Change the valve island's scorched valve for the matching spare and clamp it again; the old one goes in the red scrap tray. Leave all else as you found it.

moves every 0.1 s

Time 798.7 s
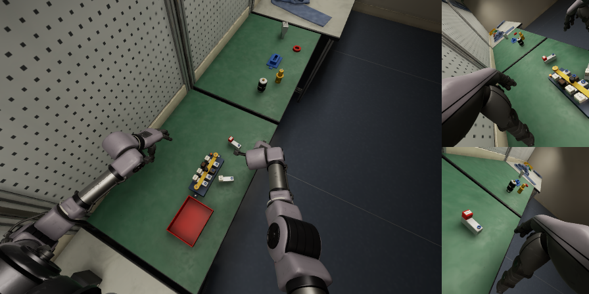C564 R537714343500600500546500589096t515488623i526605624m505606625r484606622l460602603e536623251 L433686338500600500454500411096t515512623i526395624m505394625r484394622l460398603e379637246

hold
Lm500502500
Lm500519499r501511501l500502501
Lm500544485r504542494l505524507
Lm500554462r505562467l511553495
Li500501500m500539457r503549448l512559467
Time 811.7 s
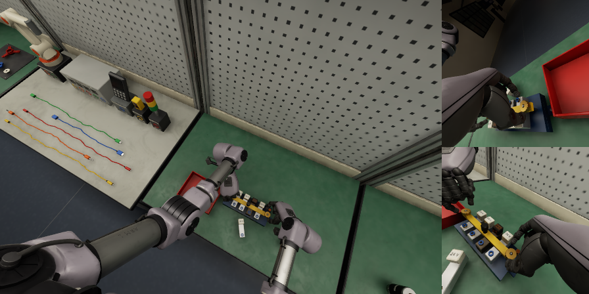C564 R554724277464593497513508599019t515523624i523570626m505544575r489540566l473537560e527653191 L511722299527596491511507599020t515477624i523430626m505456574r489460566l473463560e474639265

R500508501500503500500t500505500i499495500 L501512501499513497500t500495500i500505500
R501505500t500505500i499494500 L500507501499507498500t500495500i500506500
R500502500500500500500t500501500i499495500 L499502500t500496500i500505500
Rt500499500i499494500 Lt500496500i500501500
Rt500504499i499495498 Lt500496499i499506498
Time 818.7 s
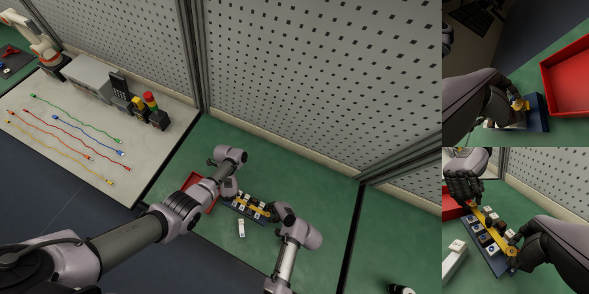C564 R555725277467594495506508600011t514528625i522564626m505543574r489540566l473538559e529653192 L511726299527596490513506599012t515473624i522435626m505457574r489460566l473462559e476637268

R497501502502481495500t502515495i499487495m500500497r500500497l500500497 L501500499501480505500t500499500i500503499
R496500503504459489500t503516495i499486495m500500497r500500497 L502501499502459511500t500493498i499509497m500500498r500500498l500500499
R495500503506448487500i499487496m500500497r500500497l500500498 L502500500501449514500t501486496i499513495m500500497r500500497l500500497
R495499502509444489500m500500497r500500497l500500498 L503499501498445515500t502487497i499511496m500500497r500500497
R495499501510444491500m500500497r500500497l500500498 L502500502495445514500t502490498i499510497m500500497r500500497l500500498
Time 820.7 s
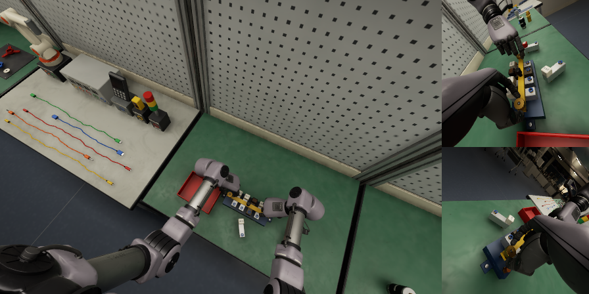C564 R553725278500600505401499515015t515525624i522567625m505544565r488541558l473539553e539648213 L511725300496599490402498520015t514474624i522432626m505457566r489460558l473462554e461651243

R503499501486555503500t500499500m500500506r500499505l500499504 L501501496511554491500i500502499
R504499500486555505500i500501500m500500506r500500506l500499504 L500501497509555488500
R504499500488554507500t500501500i500499500m500500506r500500505l500499504 L498501498507555487500t501501501i500499500m500500508r500500508l500500506
R504501499490554510500t500504500i500495500 L497500500505554486500t501497501i500498501
R503502497492554512500i500496500r500500502 L498500500502553486500i500497501
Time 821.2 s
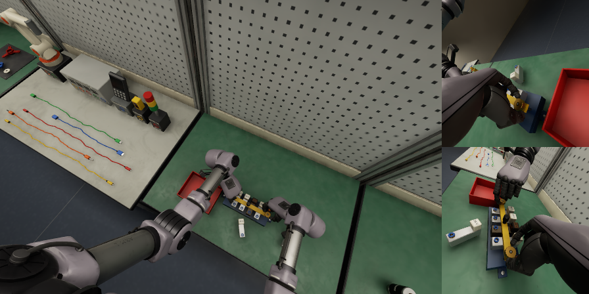C564 R554725278483598487458504591013t515526624i522566626m505543574r489540565l473537559e533652199 L511726299516599502464504593015t515474624i522433625m505457573r489460565l473463559e468645257

R502504497495549512500t500504500i500495500 L499500501499549487500t500495500
R502504499497539510500t500504500i500500499 L499499501498539490500t500498500i500502500
R500503500499511503500t501502499i500497499 L501499500499511497500t501493498i500507498m500500499r500500499l500500499
R498501502501481495500t502509498i500492498m500500498r500500498l500501499 L502500498501481505500t501488497i499512497m500500497r500500497l500500497
R496500503504459489500t502514496i499486496m500500497r500500497l500500497 L501501498501459512500t501485495i499514495
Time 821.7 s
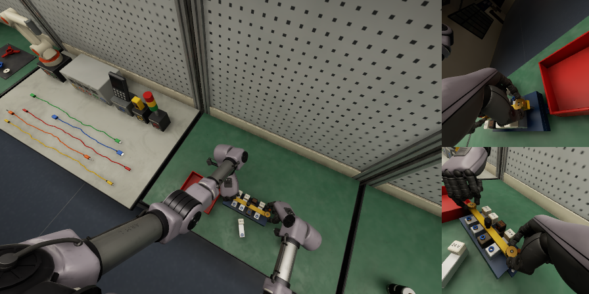C564 R554726277470595492496507600011t515527624i522563625m505543574r489540566l473537559e530653194 L512725299525597494503506600010t515470624i522435625m505456573r489460565l473462558e474639266

R496500503507449488500m500500497r500500497 L502500499500449514500i499512496m500500497r500500497l500500497
R495500502509445489500t502516496i499487496m500500497r500500497l500500498 L502500500498445514500t504484495i499512496m500500497r500500497
R496499500511444490500i499488496m500500497r500500497l500500498 L502500501495443514500m500500497r500500497l500500498
R496499499513444493500t502516495m500500497r500500497l500500498 L502500502492444513500m500500497r500500497l500500498
R497500499514445496500m500500497r500500497l500500498 L501500503490445511500m500500497r500499497l500499498
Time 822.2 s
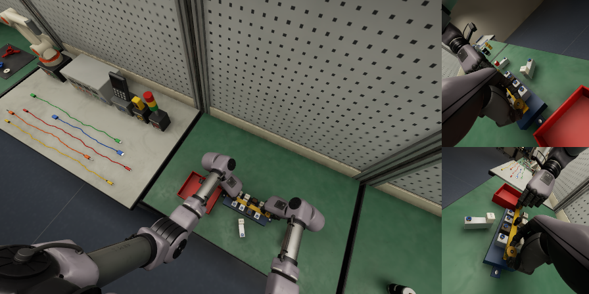C564 R553725278498600495415501553010t515528624i522562625m505543569r489540561l473537555e537650207 L512726299500600499419500558009t513470624i522436624m505456568r489460560l473462555e464649249

R498500499514446499500 L500500504489445508500
R499500498514444501500m500500497r500501497l500501498 L498501504487444506500t505485496m500500497r500499498l500499498
R500500499514445504500 L497501504486445503500
R501500499513446507500t501512497i499490497m500500498 L496501503486446500500t504488497i499510498r500499499
R501500500510451508500t500504499i500496499m500500501r500500501 L496501502488451498500t501495499i500504499m500500501r500500501
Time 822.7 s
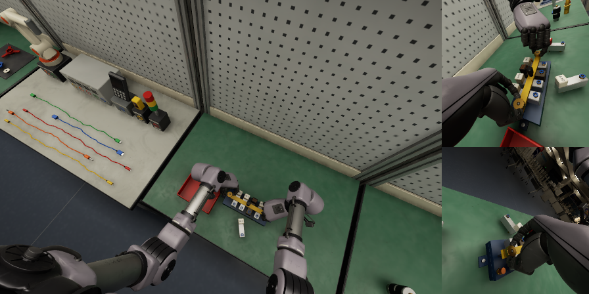C564 R553725277487598517409495459009t515529624i522563625m505543565r488541557l473538553e544643222 L511726300504596474407494464009t514469624i522435625m505456564r488458557l473461552e457652236

R501500501507458508500t500499500i500499500m500500502r500499502l500499501 L496501501490459497500t499500500i500500499l500500501
R500500500504474506500t500499500i500500499 L497501501494475498500t499501500
R500499500t500499500i500500499 L499501501498490499500t500501500i500500499
R500500499500498500500t500499500 L500500500t500501500i500499500
Rt500497500i500502500 Lt500502500
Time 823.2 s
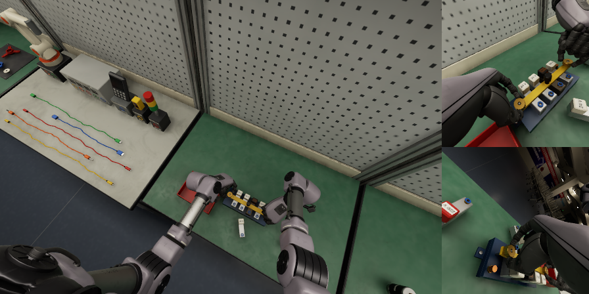C564 R553725277473595516433493426012t515526624i522565625m505543567r489540559l473537554e549634234 L510726300519593469428492431012t513471624i522433624m505456565r488459558l473461553e455653229

R500500500499502499500 L500500500501502500500
R500500501497514497500 L501498500504515501500
R499500501495530494500i500502500m500500503r500500503l500500503 L502497499507530503500
R498500500492542492500m500500505r500500504l500500504 L503496499511542503500
R498500500489550492500m500500505r500500505l500500504 L503498499513550502500t501501500m500500502r500501501l500501502
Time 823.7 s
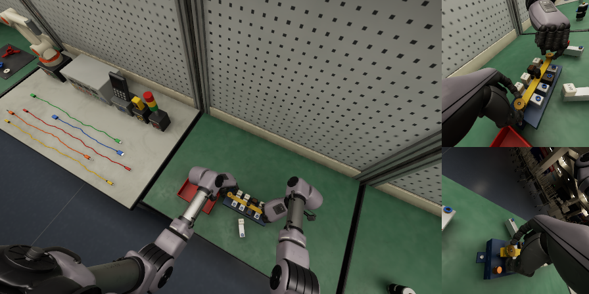C564 R553725278487598516410495456016t515524624i522568625m505543569r489540561l473537556e544642223 L511725300505597474408495462014t513473624i522432625m505456565r488459558l473461553e457653235

R499500502487554494500m500500504r500500504 L503499499514554499500
R500500502486555497500i500501501l500500502 L503500498514555496500
R501499502486555500500t500500501 L502501496513555493500
R503499501486555502500r500500501 L501501496512555491500
R504499501487555505500m500500501 L500501498510555488500t500501500i500500501m500500502r500500502l500500501
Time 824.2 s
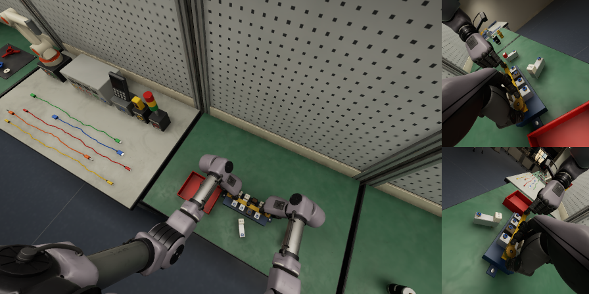C564 R554725278498600495415501552017t515524625i522569626m505543573r489540565l473537559e537650207 L512725299500600500417500556015t514474624i522433624m505456567r489459559l473462555e464649248

R504500500488554508500t500502500i500497500 L499500498507554487500t501499500i500498501m500500507r500500507l500500505
R504501498490555511500t500505500i500494500 L498500500504555486500t502495500i500501501
R503502497492554512500t500506500i500493500 L498500500502554486500t501495500i499504500r500500504l500500503
R503503498494549512500t500505500i500493500 L498500501499549487500t501500500
R502504498497540510500t500501499i500497499 L499500500497540490500t500502500i499505500
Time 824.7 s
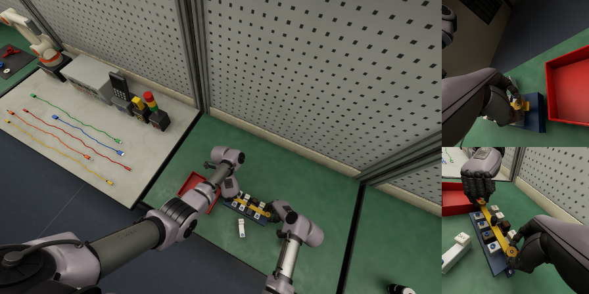C564 R554725277470595492493507600010t515528625i522564627m505543574r489540566l473537559e530653194 L511725299525597494500506600012t515472625i522435626m505456574r489460566l473462560e473640265

R500503500499511502500t501507498i499492497m500500499r500500499 L501500500499511497500t500497499i500502499
R497502502501480495500t502514496i499488495m500500497r500500497l500500498 L501500499502480505500t500490498i499507498m500500498r500500499l500500499
R496500503504459490500t502517495i498483494 L501500499502459512500t501486497i499513496m500500497r500500497l500500497
R496500502506450488500i499485495m500500497r500500497l500500497 L502500500500450514500t503484496i499515495m500500497
R496500501509446489500m500500497r500500497 L502500501498446514500m500500497r500500497l500500498
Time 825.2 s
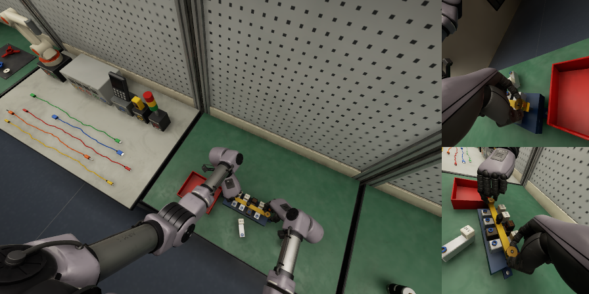C564 R554725278482598488461504592009t514528624i522562625m505543571r489540563l473537557e533652199 L512725299516599501467504594010t513471624i522437625m505456571r489460564l473462557e469644258

R496499501511444490500m500500497l500500498 L502500501495444514500t504484496i499515495m500500497r500500497l500500498
R497500500513445493500m500500497r500500497l500500498 L502500502492445512500m500500497l500500498
R497500499514445495500 L501500503490445510500m500500497r500500497l500500498
R498500498515444499500m500500497r500501497l500501498 L499501504488444508500
R499500499514445502500 L498501504487445506500t505484495m500500497r500499497l500499498
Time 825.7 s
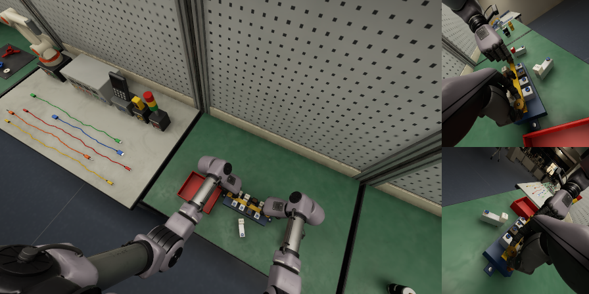C564 R553725278500600505402499517009t514528624i522562625m505543567r489540558l473538554e539649212 L512726299496599490403498523009t513470624i522437625m505456567r489460559l473462554e461651244

R500500499514444504500m500500497r500501498l500501498 L497501504486445503500
R501500499513446506500t502513497i499488496r500501499 L496502503486447501500t504487496i499512496m500500498
R501500500510452508500t501505499i500495499m500500501l500499500 L495502502487451498500t501495499i499505499m500500501r500500501l500501500
R501500501507460508500t500499500i500501500r500499501l500500501 L496501501490460497500t499500500i500500499m500500502r500501501l500501501
R500500501501489503500r500499501l500500501 L498499500498489499500t500501500i500499500r500501501
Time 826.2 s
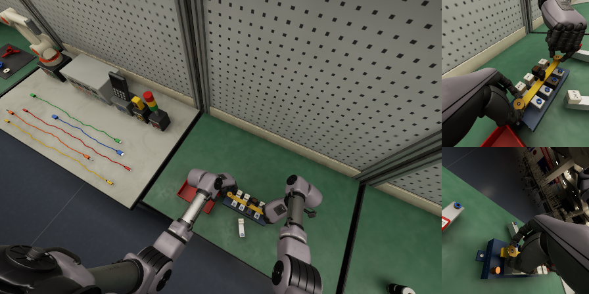C564 R553725277477596517426494433011t515528624i522564626m505543565r488541557l473538553e547638230 L511726300515594470421493439011t513471624i522435626m505456566r488459558l473462553e455653231

R498500501496519496500t499499500 L500497500505520502500
R498501500491541492500i500499500 L502497500511541503500t500501500i500500499
R498500502489550492500t500497500i500501500 L503497499513550502500t500503500i500499500
R500500502487554494500t500496500i500503500 L504498497514555499500t500504500i500498500
R500500502486555497500t500497500i500503499 L503500497514556496500i500498500
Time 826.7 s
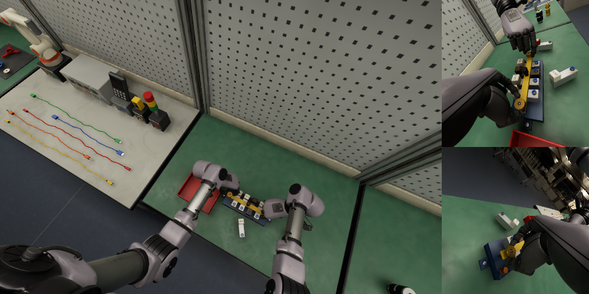C564 R553725278497599510400497494015t514525624i522566626m505543566r488541557l473538553e541647216 L511725300497599484400497500015t513474624i522432626m505456567r489460559l473462554e459651240

R501499503486555500500t500499500m500500503r500500503l500499502 L502501497513555493500t500502500i500499500m500500501r500500501l500500501
R503499502486555502500t501501500m500500505r500499505l500499504 L501501497511554491500t501501500m500500504r500500504l500500503
R504499500486556505500m500500506r500499506l500500505 L500501497509555488500m500500505r500500505l500500504
R504499499488554508500t501502500m500500506r500500506l500500504 L499501498507554487500t502498500i500501500m500500506r500500506l500500504
R504501498490555510500t500505500i500497500 L498500500505556486500t501495500i499505500l500500503
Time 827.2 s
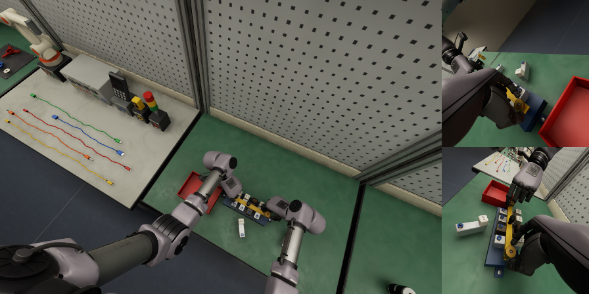C564 R554724278489599488442503581016t515525624i522568625m505543573r489540564l473538558e535652202 L512725299510599503446503584017t514475624i522431626m505456572r489460564l473462558e467647254

R503502497492553512500 L498500500502554486500
R502503498495548512500t500504500i500497500 L498499501499548487500t500496500i499505500
R502504499497539510500t500504500i500497500 L499499501497539490500t500501500i500501500
R500503500499511502500t501499500i500497500 L500500500499510498500t501495499i500506498m500500499r500500499l500500499
R497501502501480495500t501502499i500499500 L501500500502480505500t501488497i499511496m500500497r500500497l500500497
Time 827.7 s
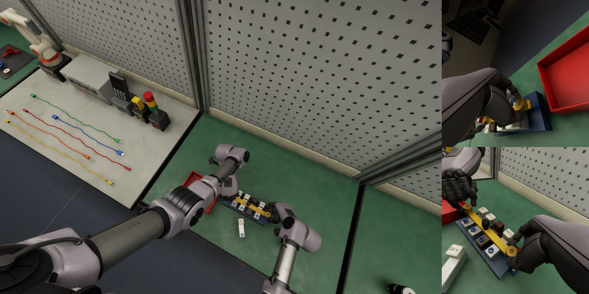C564 R555725277467594495506507600011t514528625i522565625m505543574r489540566l473537559e529653192 L512725299527596490513507599012t515472624i522435626m505456574r489460566l473462559e476637269

R495500503504459490500t501509498i499494498m500500498r500500498l500500499 L501501498502459511500t502485495i499516494
R496500503506449488500t501515496i499489496m500500497r500500497l500500497 L502500500500449514500i499514495m500500497r500500497l500500498
R496499502509446489500t501517495i499487495m500500497r500500497 L502500501497446514500t504485496i499514496m500500497r500500497l500500498
R496499501511445490500t501517495i499488496m500500497r500500497l500500498 L502500502495446513500m500500497l500500498
R497499500513445493500m500500497r500500497l500500498 L501500503492445512500m500500497r500500497l500500498
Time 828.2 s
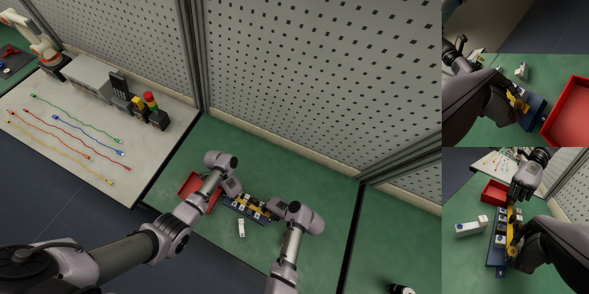C564 R554725278494599491428502570009t514529624i522563625m505543571r489540563l473537556e535651204 L512725299505600502432502574010t513471624i522437625m505456569r489460561l473462555e466648252

R497499500514445496500t502516496m500500497r500500497l500500498 L500500503490444511500i499514495m500500497l500499498
R498499500514445499500m500500497r500500497l500500498 L499501504489446509500m500500497r500499497l500499498
R499499500515445501500 L498501504487445506500
R500499500514445505500m500500497r500501497l500501498 L497501504486445503500t505485496m500500497r500499498l500499498
R500500500513445507500t501513497i499490497r500501498 L495501503486445501500t504488497i499511496
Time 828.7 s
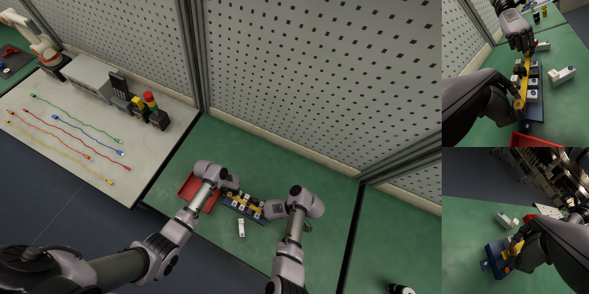C564 R553725277493599514402497478009t515529624i522563625m505543566r488541558l473538553e542646218 L511726300499598479401496483009t513470624i522437625m505456564r488459557l473461552e458652239

R500500501510450508500t501505499i500496499m500501500r500500501l500499500 L495501502487450498500t502496499i500505499m500499500r500500501l500501500
R500500500508458508500t500499500i500499500m500500502l500499501 L495502501490458497500t500501500i500501500m500500502l500501501
R499499501504473506500t500499500i500500499 L496501501494474498500i500500499
R499499500t499499500i500500499 L498501500498490499500t500501500i500500499
Rt499499500 Lt500501500i500500499
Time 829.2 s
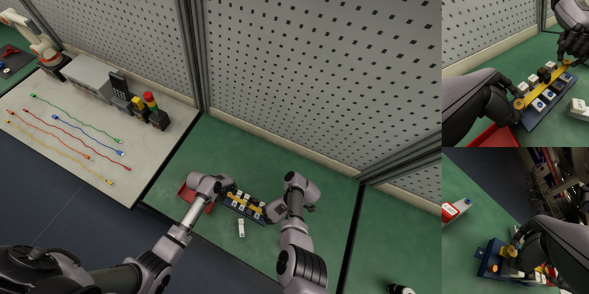C564 R553725278473595516433493426012t515528625i522566625m505543567r488541559l473537554e549635234 L510726300519593469428492431012t513472624i522434625m505456565r488459558l473461553e455653229

Rt499498499i500501500 L500500500t500503500i500498500
R500500500500501500500 L500500500501502500500t500503500i500498500
R499500500498514497500t500499500 L501498500504515501500
R499500500495530494500t500498501i500501501m500500503r500499503l500500503 L501497500507530503500t501501500m500500503r500501502l500500502
R498501500491543492500m500500504r500499504 L503496499511543503500t501501500m500501505r500501504l500501504
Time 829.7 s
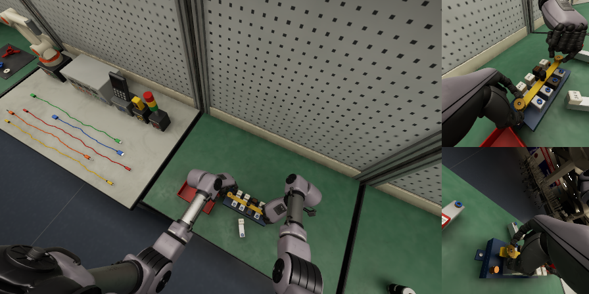C564 R553725278481597517419494442015t514525624i522567625m505543568r489540560l473537554e546640227 L510725300511595471415494448016t513475624i522432625m505456566r488459559l473461553e456653232

R499500502489550492500i500501500m500500504r500500504l500500504 L503497499514550502500t501501500i500499500m500500506r500501505l500501505
R499500502487554494500t501500500i500501500m500500503r500500504 L503499499515554499500
R500500502486555497500m500500503l500500502 L503500498514555496500m500500503r500500503
R502499502486554500500 L502501497512554493500l500500501
R503499502486554502500r500500501l500500501 L501501497511554491500t501500500
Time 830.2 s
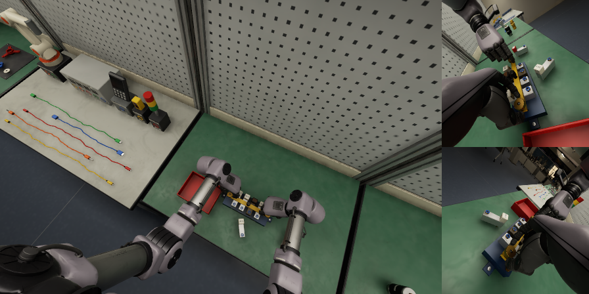C564 R554725278500600500406500534016t515524625i522568625m505543574r489540565l473537559e538649210 L512725300497600495408499539017t514476624i522431625m505457573r489460564l473462558e462650246

R503500500487555505500 L500501497509555489500m500500501r500500501l500500501
R503500499488555508500t500503500i500499500 L499500498507554487500m500500501r500500501l500500501
R504501498490554510500t500506500i500496500 L498500499504553486500t500496500i499503500r500500501
R504502498492553512500t500506500 L497500500502553486500
R503503498495548512500t500505500i500496500 L498500501500548487500i500503500
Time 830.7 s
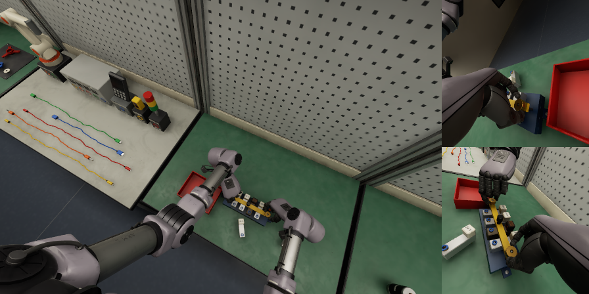C564 R555725277476596489476506597011t515528625i522566626m505543574r489540566l473537559e532653196 L512725299521598499483505598014t515473624i522433625m505457574r489460566l473462559e471643261

R501504498497540510500t501503499i500498500 L499500501498540490500t500497500i500503500
R499503500499512503500t501509497i499493498m500500498r500500498l500501499 L500499500499512497500t500502500i500503500
R497501503501480495500t502515495i499487495m500500497r500500497l500500497 L502499499501480505500i500504500
R496500504504458489500t503517495i499486495m500500497r500500497 L501501498501459511500t501496499i500504499
R495499503507449488500i499488496m500500497r500500497l500500498 L502500501500450514500t501489498i499508497m500500497r500500498l500500498
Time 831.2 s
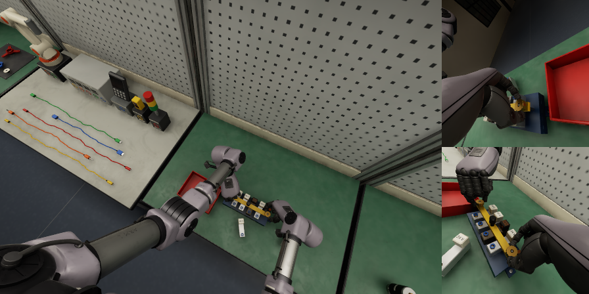C564 R554725277475596489480506598009t514529624i522563625m505543571r489540563l473537557e531653196 L512725299522598498486505599013t515474624i522437625m505457574r489460566l473462559e471642262

R495499502509444489500m500500497r500500497l500500498 L502500502498445515500t502483496i499513495r500500497
R495499501511445490500m500500497r500500497l500500498 L502500502495446514500t502486496m500500497r500500497l500500497
R496499500513445493500m500500497r500500497l500500498 L501500503492445512500t503486496i499514495m500500497r500500497
R496500499513445496500 L500500503490445510500m500500497r500500497l500500498
R497500499514445499500m500500497r500501498l500501498 L499500504488446508500m500500497r500500497l500500498
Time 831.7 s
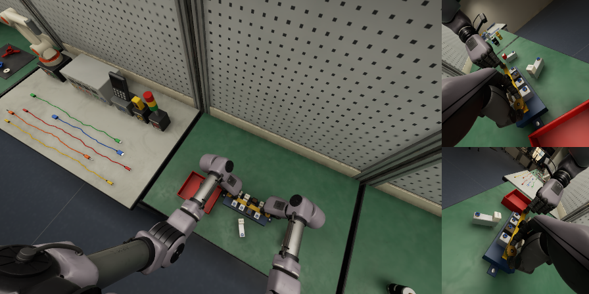C564 R554725278500600500407500537009t514529624i522563625m505543567r489540559l473538554e538649209 L512725299497600495409500541010t514471624i522437625m505457569r489460561l473462556e462650246

R498500499515444501500 L498501504487445507500
R499500498514444505500 L497501504486445504500m500500497r500499497l500499498
R500500499512444507500t502513497i499490497m500501499r500501499l500501499 L495501503485445501500t502489498i499511497
R501500499510450508500t501505499i500496499l500500499 L495501502487450498500t501496499i500504499m500499500r500501500l500501500
R501500500507461508500t500499500i500499500m500500501r500499500l500500501 L495501501490461497500t500501500i500499500m500500502r500501502l500501501
